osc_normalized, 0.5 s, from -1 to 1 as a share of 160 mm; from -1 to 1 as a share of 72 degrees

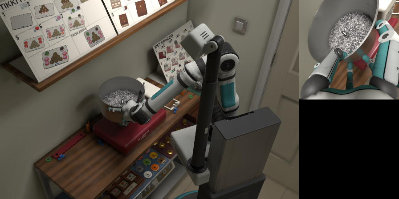R 327 373 1121, 80 -1 -61, -61 1 -80, 54, tips 0 3 139, 89 -22 144, 27 43 148, -27 43 149, -88 -24 145. Base. Camera -821 722 2286, 68 -28 -68, -37 -93 0

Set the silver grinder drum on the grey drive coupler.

[0.004, 0.001, -0.277, 0.000, 0.000, 0.000, 0.51, 0.000, 0.000, 0.000, 0.000, 0.000, 0.000, 0.000, 0.000, 0.000, 0.000, 0.000, 0.000, 0.000, 0.000, 0.000, 0.000, 0.000, 0.000]
